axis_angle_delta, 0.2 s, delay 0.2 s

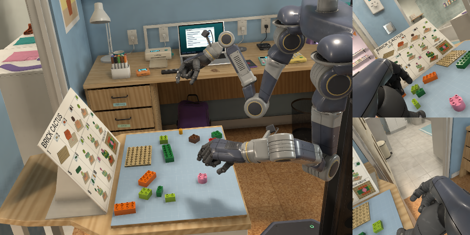R 488 -244 1038, 42 62 -67, 76 -64 -11, 36, tips 15 12 125, 15 82 125, 6 44 74, -10 40 66, -22 39 60. L 441 251 960, 47 -31 -83, -79 28 -55, 36, tips 15 -11 125, 15 -82 125, 6 -44 74, -10 -40 66, -22 -39 60. Base. Camera 518 1197 1606, 1 -89 -45, -100 3 -8

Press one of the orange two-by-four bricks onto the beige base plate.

right position: 0.0 0.0 0.0; gripper: 3.6; thumb: 0.0 0.0 0.0; index: 0.0 0.0 0.0; middle: 0.0 0.0 0.0; ring: 0.0 -0.1 0.0; little: 0.1 0.0 0.0
left position: 6.0 -0.3 0.4; rotation: 0.76 -0.12 -0.64 17.2; gripper: 3.6; thumb: 0.0 -0.1 0.0; index: 0.0 0.1 0.0; middle: 0.1 0.0 0.1; ring: 0.0 0.0 0.0; little: 0.1 0.0 0.0
base: 0.0 0.0 0.0
